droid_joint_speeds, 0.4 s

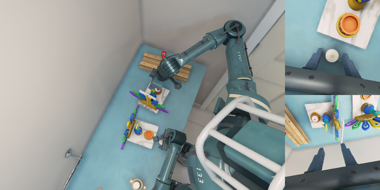R joints 97 71 -95 130 76 -78 58, 415 -264 281, 35 2 -94, -5 100 0, 43. L joints 25 2 -83 101 7 -104 -85, 270 -64 24, 31 7 -95, 21 -98 0, 53. Torso joints 488. Base. Camera 253 124 1163, 19 -32 -93, -91 -42 -4

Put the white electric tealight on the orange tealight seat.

[0.00, 0.00, 0.00, 0.00, 0.00, 0.00, 0.00, 0.61, 0.00, 0.00, 0.00, 0.00, 0.00, 0.00, 0.00, 0.57, 0.000, 0.000, 0.000, 0.000]
